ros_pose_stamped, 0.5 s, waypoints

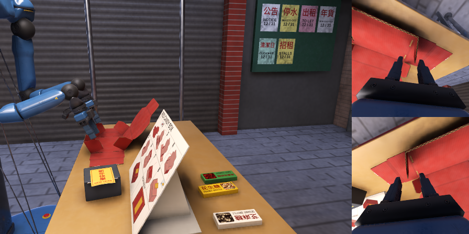R 446 -144 109, 40 1 -92, 15 99 8, 48. L 437 117 106, 40 0 -92, -21 97 -9, 40. Base. Camera 607 -1351 502, 19 95 -26, 98 -19 1
right_pose: {position: {x: 0.4463, y: -0.1443, z: 0.1088}, orientation: {x: 0.083, y: 0.975, z: 0.025, w: 0.205}}
right_gripper: {position: 0.0484}
left_pose: {position: {x: 0.4374, y: 0.1174, z: 0.1061}, orientation: {x: -0.115, y: 0.972, z: -0.024, w: 0.204}}
left_gripper: {position: 0.0404}
base: {forward: 0.0000, left: 0.0000, turn_left: 0.000}

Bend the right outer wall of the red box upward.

right_pose: {position: {x: 0.4918, y: -0.2164, z: 0.1228}, orientation: {x: 0.013, y: 0.993, z: 0.030, w: 0.110}}
right_gripper: {position: 0.0940}
left_pose: {position: {x: 0.4801, y: 0.0539, z: 0.1200}, orientation: {x: -0.038, y: 0.983, z: -0.139, w: 0.116}}
left_gripper: {position: 0.0004}
base: {forward: 0.0001, left: 0.0002, turn_left: 0.000}
